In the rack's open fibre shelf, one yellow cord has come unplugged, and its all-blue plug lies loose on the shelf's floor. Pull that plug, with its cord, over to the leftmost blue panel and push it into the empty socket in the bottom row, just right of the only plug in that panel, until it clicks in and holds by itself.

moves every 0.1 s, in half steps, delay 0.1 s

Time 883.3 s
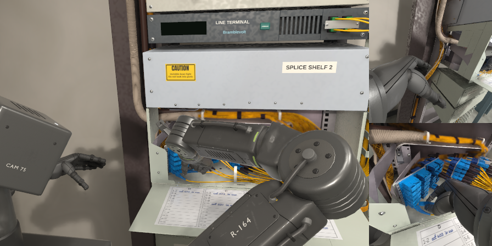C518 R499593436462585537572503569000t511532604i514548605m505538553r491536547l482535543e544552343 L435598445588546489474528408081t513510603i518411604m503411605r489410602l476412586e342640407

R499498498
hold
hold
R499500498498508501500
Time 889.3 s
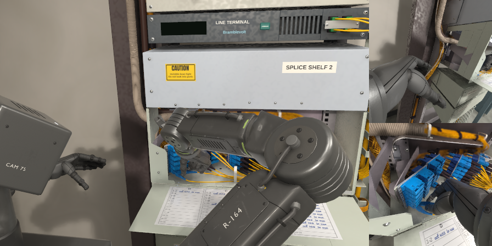C518 R497594438465588531578510562000t509532604i514549605m505538553r491536547l482535543e539547348 L434598445588546489474528408081t513510603i518411604m503411605r489410602l476412586e342640407

hold
hold
hold
R498498501
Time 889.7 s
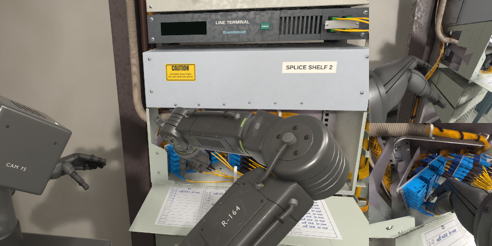C518 R497594438465588531578509562000t509532604i514549605m505538553r491536547l482535543e539547349 L435598445588546489474528408081t513510603i518411604m503411605r489410602l476412586e342640407

R497498503
hold
hold
hold
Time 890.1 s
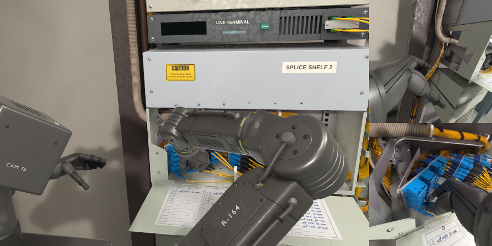C518 R497594439465588531578510562000t508532604i514549605m505538553r491536547l482535543e539547349 L435598445588546489474528408081t513510603i518411604m503411605r489410602l476412586e342640407

R496498498
R493498498
hold
hold
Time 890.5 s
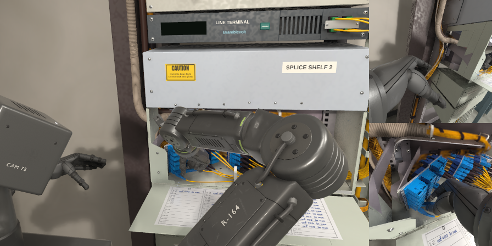C518 R497594439465588531578510562000t508533604i514549605m505538553r491536547l482535543e538547349 L435598445588546489474528408081t513510603i518411604m503411605r489410602l476412586e342640407

hold
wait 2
R499500496500506500500
R502500493500512500500
R503500492500520500500
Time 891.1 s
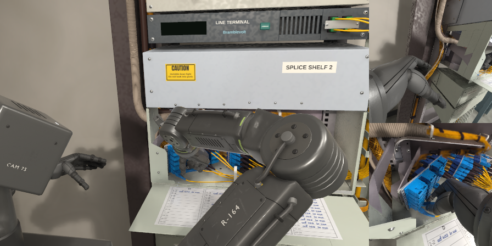C518 R497594439465588532580510560000t508533604i514549605m505538553r491536547l482535543e538546349 L435598445588546489474528408081t513510603i518411604m503411605r489410602l476412586e342640407

R503498495500524500500
R502498496500520500500
hold
Rt504511496i501489496
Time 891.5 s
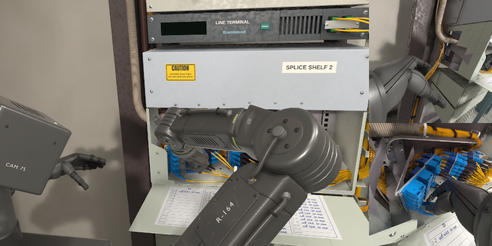C518 R497594438469588535586510551000t509532604i514549605m505538553r491536547l482535543e535544350 L434598445588546489474528408081t513510603i518411604m503411605r489410602l476412586e342640407

hold
hold
R499498498
R496498498
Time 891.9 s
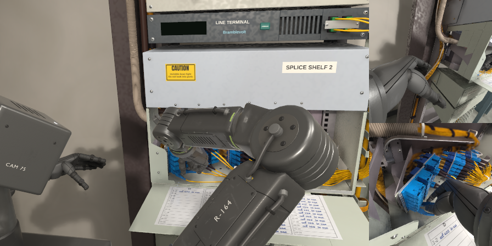C518 R497594438469588536586510550000t508532604i513548605m505538553r491536547l482535543e535544350 L434598445588546489474528408081t513510603i518411604m503411605r489410602l476412586e342640407

R493498501
R493500504
R493500504
hold
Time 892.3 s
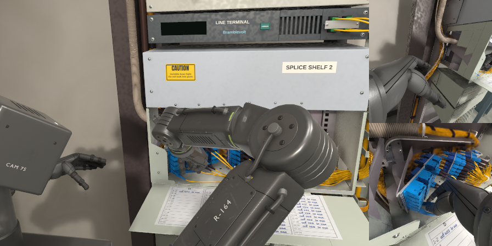C518 R497594439469588536586510550000t508532604i513549605m505538553r491536547l482535543e534543351 L435598445588546489474528408081t513510603i518411604m503411605r489410602l476412586e342640407

hold
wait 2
R500500500t503505498i501494498
R503500500t501500500i500499500
Rt500499500i500501500
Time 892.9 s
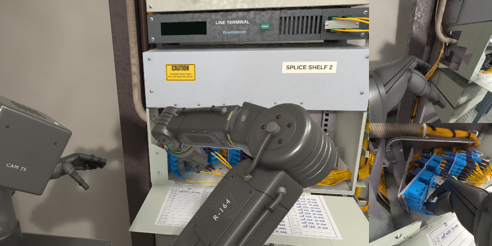C518 R497594439469588536586510550000t508531604i513549605m505538553r491536547l482535543e534543351 L434598445588546489474528408081t513510603i518411604m503411605r489410602l476412586e342640407

R502500499t500499500i500502500
Rt501498500i500503500
Rt501498500i500503500
Rt501498500
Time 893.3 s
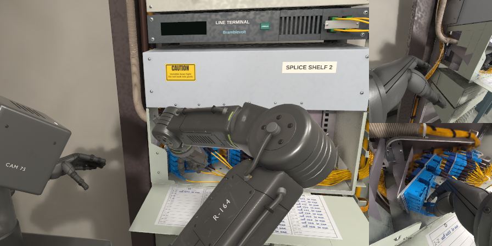C518 R497594439469588536586510550002t507530604i513551605m505538553r491536547l482535543e535543351 L434598445588546489474528408081t513510603i518411604m503411605r489410602l476412586e342640407

Rt501498500i499500500
R503492495t501498500
R508480488500498500500i500499500
R514472480501490502500
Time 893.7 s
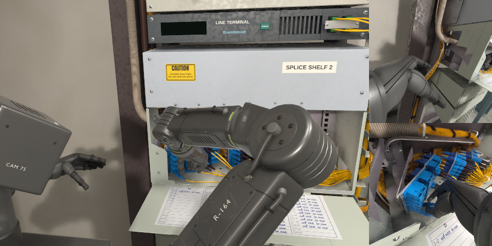C518 R498593438469588535586510551005t508527604i513552605m505538553r491536547l482535543e535543350 L434598445588546489474528408081t513510603i518411604m503411605r489410602l476412586e342640407

R519474470504480502500t502498501i500500499m500500502r500500501l500500501
R521480463505470503500t503499501i500501500m500500504r500498505l500498504
R521486460505464506500t504499500m500499504r500499504l500499503
R520488462507462508500t503500500m500499506r500499506l501498504e564576455
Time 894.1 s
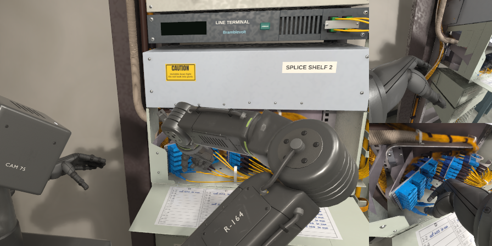C518 R501589433462587532576510564007t511526604i513553605m505537557r491534551l481534546e542550342 L434598445588546489474528408081t513510603i518411604m503411605r489410602l476412586e342640407

R520488462507462508500m500500504l500500503
R516490467505468506500m500501503r500499504l500500501
R510492478503478503500m500500502r500500502l500500501
Rm500500502l501500501
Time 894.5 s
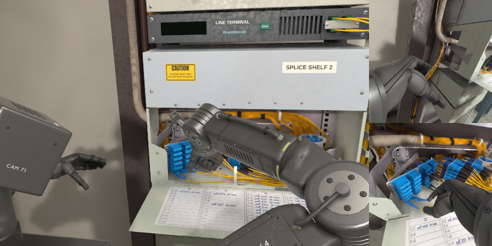C518 R503588428454584528565510575007t512526604i513553605m505537560r491534555l481534548e551561336 L435598445588546489474528408081t513510603i518411604m503411605r489410602l476412586e342640407

Rr500500501
Rm500500501
Rl500500501
hold
Rt500496501i500505501m499500504
Rt500485502i500517502m499501518
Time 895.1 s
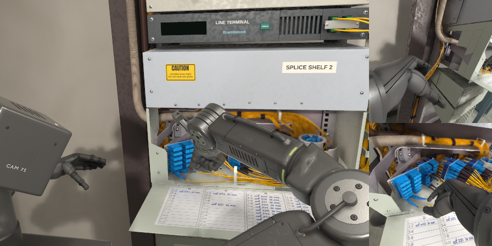C518 R503588428454584527564511576007t512526604i513553605m506537562r491534556l482534550e551562336 L434598445588546489474528408081t513510603i518411604m503411605r489410602l476412586e342640407

Rt500473501i502527501m498519536
Rt501469498i505528498m499546537l500499500
Rt501477497i505520497m500546524
Ri505510497m502535507
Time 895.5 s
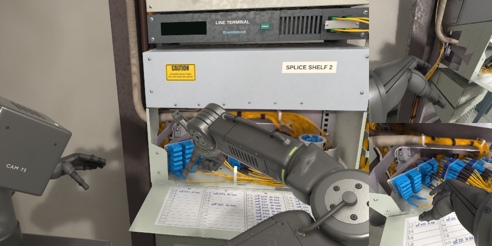C518 R503588428454584527564511576063t513498605i516582606m503565603r491534556l482533550e551561336 L434598445588546489474528408081t513510603i518411604m503411605r489410602l476412586e342640407

Rm502516500
hold
hold
hold
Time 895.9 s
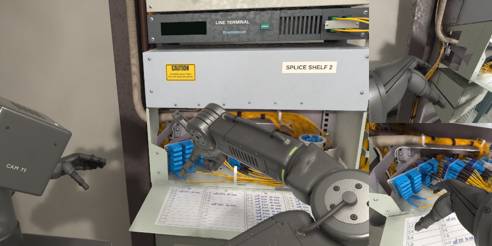C518 R503588428454584527564511576081t513490603i520589604m506589605r491534556l482533550e551561336 L434598445588546489474528408081t513510603i518411604m503411605r489410602l476412586e342640407

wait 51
Rt500504501i500497501m500498500
R501498502499502498500t500511501i500489501m500493500
Rt500515501i500484501m500487500
R501498504496502498500t499513500i500486500m500487500
R501498504t499511500i500488500m500488500
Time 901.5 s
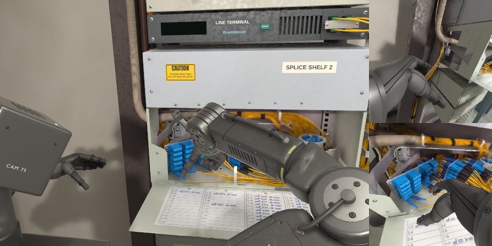C518 R503588428455585527564511576059t513504605i520574605m505578605r491534556l482533550e551561337 L434598445588546489474528408081t513510603i518411604m503411605r489410602l476412586e342640407

R501498504497502500500t500512500i500487500m500488500
R501498504497502500500t500514500i500487500m500488500
R500498503497504497500t500512500i500488500m500488500
R500498503t500510500i500495500m500488500
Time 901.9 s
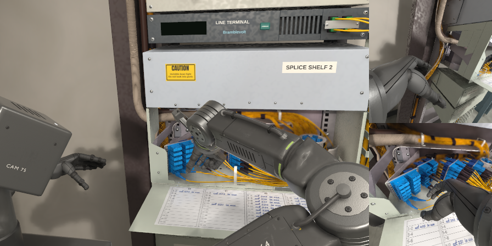C518 R504588429455586525565512575030t512518605i520559605m505563605r491534556l482533550e550559338 L434598445588546489474528408081t513510603i518411604m503411605r489410602l476412586e342640407

R498498504497502497500t500503500i500496500m500495500
R501498504497502500500t500503500i500497500m500495500
R501498504497502500500t500503499m500499500r500500499l501500500
R501496504497502500500t500501500i500499500m500498500r500500499
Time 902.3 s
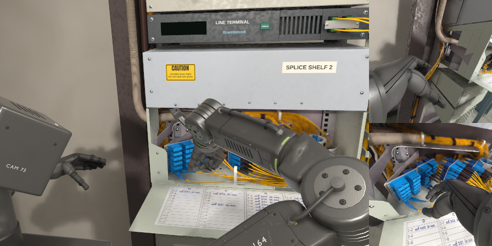C518 R504588430456587525566513574019t512523605i520555605m505556605r492534556l482533550e549558339 L434598445588546489474528408081t513510603i518411604m503411605r489410602l476412586e342640407

R501498504t500503499i500499499
R501498504496502498500t501507498i500497499m500496499r500500499l500500499
R500498503t500499500i500500501m500499500r500500501l500500501
R500498503t500498501i500501501r500500501l500500501
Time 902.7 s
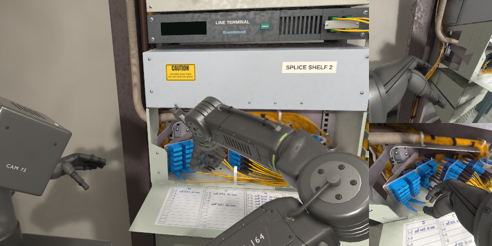C518 R504587431457587523567514573013t513528603i520553605m505553605r492533555l482533549e548556340 L434598445588546489474528408081t513510603i518411604m503411605r489410602l476412586e342640407

hold
hold
hold
R491504505
R484508512
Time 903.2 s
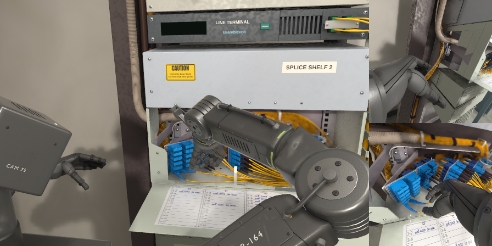C518 R504588432457587523567514573017t513524605i520554605m505554605r492534556l482533550e547556340 L434598445588546489474528408081t513510603i518411604m503411605r489410602l476412586e342640407

R479514516
R479520516
R484526512
R488528508
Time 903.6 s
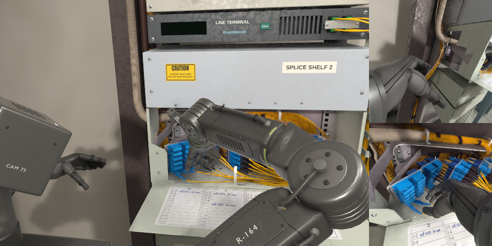C518 R501591435457587523567514573017t513524605i520554605m505554605r492534556l482533550e545554343 L434598445588546489474528408081t513510603i518411604m503411605r489410602l476412586e342640407

R493520504
R496512501
hold
hold
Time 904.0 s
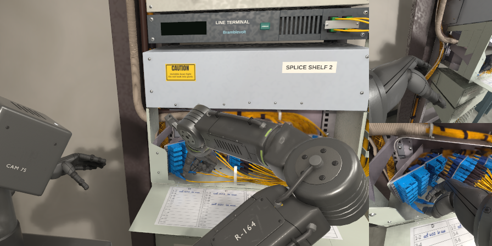C518 R500593435457587523567514573017t513524605i520554605m505554605r492534556l482533550e545554344 L434598445588546489474528408081t513510603i518411604m503411605r489410602l476412586e342640407

hold
Rt500504500i500497500m500497500
Rt500506500i500495500m500495500
Rt500506500i500494500
Rt500506500i500494500m500495500
Rt500505500i500494500m500495500
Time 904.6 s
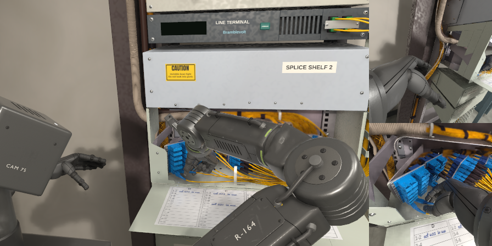C518 R500593435457587523567514573007t513530605i520549606m505550605r492534556l482533550e545554344 L434598445588546489474528408081t513510603i518411604m503411605r489410602l476412586e342640407

Rt500505500i500494500m500495500
Rt500502499i500498499m500499499
Rt501508497i499496498m500497498r500500499l500500499
Rt501514494i498494497m499495497r500500497l501500498
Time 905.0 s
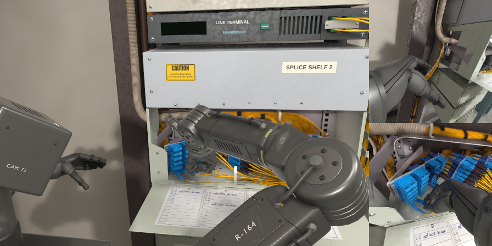C518 R500593435457587523567514573003t513531605i520546606m506547606r492534556l482533550e545554344 L435598445588546489474528408081t513510603i518411604m503411605r489410602l476412586e342640407

Rt502516494i498492497m499493497
Rl501500498
Rt501512496r500500498l501500498
Rt501509497i499493498m500495498r500500498
